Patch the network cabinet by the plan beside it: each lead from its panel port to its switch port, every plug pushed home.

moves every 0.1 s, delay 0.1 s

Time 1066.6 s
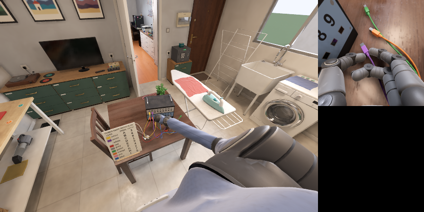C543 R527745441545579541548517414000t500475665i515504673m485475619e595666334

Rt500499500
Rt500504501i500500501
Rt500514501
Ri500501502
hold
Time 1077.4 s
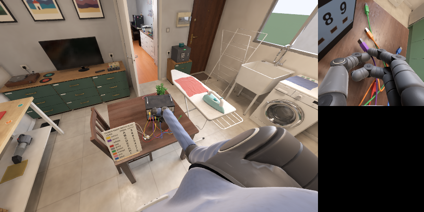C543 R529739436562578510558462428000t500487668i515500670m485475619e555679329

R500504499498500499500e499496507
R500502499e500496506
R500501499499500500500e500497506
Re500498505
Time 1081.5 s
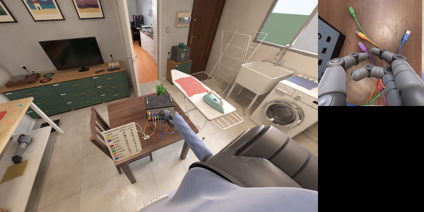C543 R532737432538589526541508409000t500476669i515505675m485475619e579682313

Ri500499499
hold
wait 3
R499506502501504500500
R498514505501507500500
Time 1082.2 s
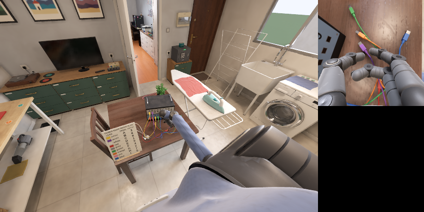C543 R532737432538589525541508409000t500473669i515504674m485475619e579682314

R498512505500505500500
R499507502
R499502500
R500501499
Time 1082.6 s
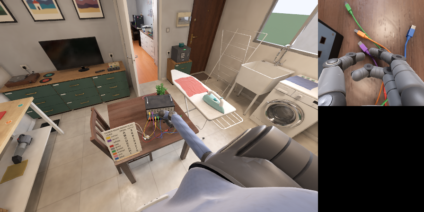C543 R531743434540589523535508407000t500472669i515504674m485475619e578681316

R500500500
R500500500
R500499500t500500499
Rt500501498
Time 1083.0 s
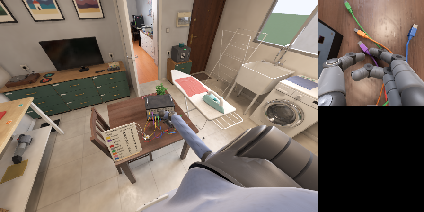C543 R531743435540589523535509407000t500473669i515504674m485475619e579681317

Rt500501497
Rt500502497
Rt500500501
Rt500499502
R500499499
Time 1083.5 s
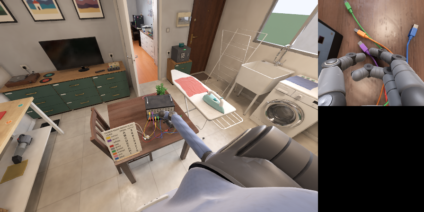C543 R531743435540589523535509407000t500473668i515504674m485475619e579681317

R501500500t500499501
R502500501
R502501501t500501499
Rt500502497
R501502500t500500497
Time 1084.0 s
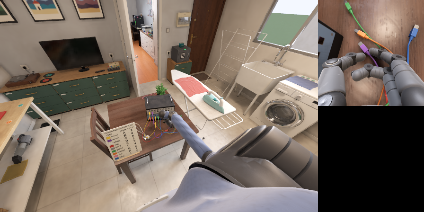C543 R532744435540589523535509407000t500474667i515504674m485475619e579680318

Rt500500497
Rt500500497
Rt500500501i500501502
Rt500499503i500502503
Rt500499504i500503504
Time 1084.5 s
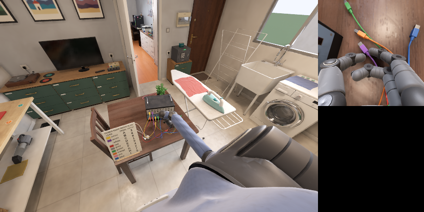C543 R532744436540589523535509407000t500474665i515503673m485475619e579680318

Rt500499503i500505504
R501501499499500498500
R501502499497500495500t500499501i500507502
hold
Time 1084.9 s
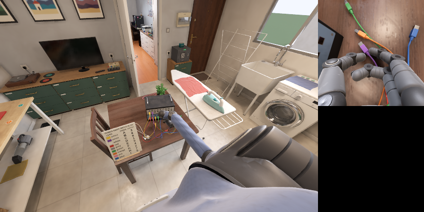C543 R532744436543588522535506407000t500475666i515504675m485475619e578680320

Rt500499499i500507500
R501502498499500499500i500504499
Rt500499499i500502499
hold
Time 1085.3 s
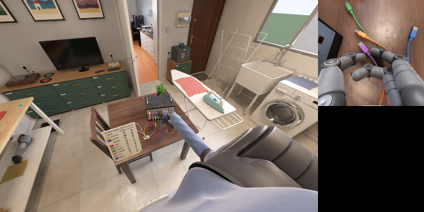C543 R532744436544587521536505407000t500474665i515508674m485475619e578680320

Rt500512503i500493500
Ri500492500
Rt500510503i500492500
R501503497
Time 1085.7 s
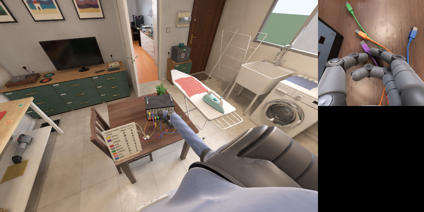C543 R532743436544587521536505407000t500482668i515505675m485475619e578680321

Ri500493497
Ri500492495
Ri500494495
Ri500497496
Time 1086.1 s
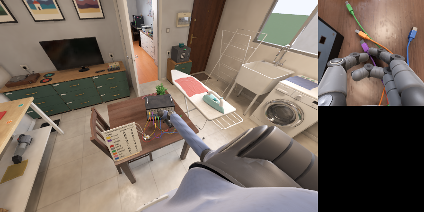C543 R532743436544587522536505407000t500483668i515501673m485475619e578680321

Ri500500497
Ri500503499
Ri500505502
Ri500507504
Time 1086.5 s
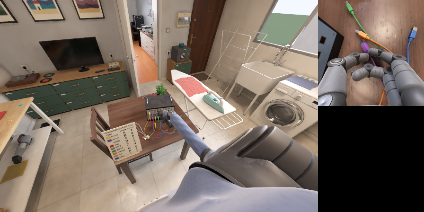C543 R532743436544587522536505407000t500484667i515504671m485475619e578680321

Ri500504504
Ri500500502
Ri500489493
Ri500490494
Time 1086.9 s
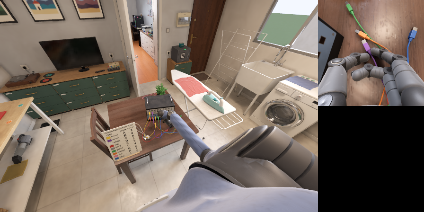C543 R532743436544587521536505407000t500484667i515505674m485475619e578680320

Ri500491494
Ri500489492
Ri500486491
Ri500485490
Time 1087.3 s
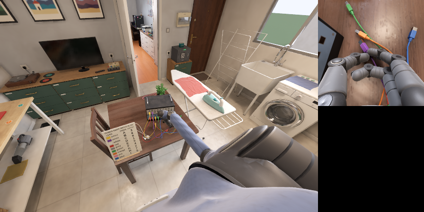C543 R532743436544587521536505407000t500484667i515498668m485475619e577680320

Ri500485489
Ri500485489
hold
hold
R498502498
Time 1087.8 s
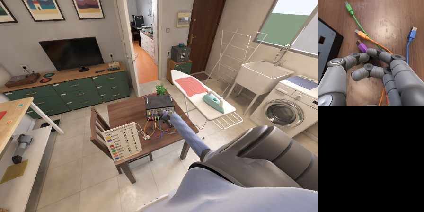C543 R532744436544587521536505407000t500483667i515497668m485475619e577680320

R496501498
R491501498
R488501498
R486501499
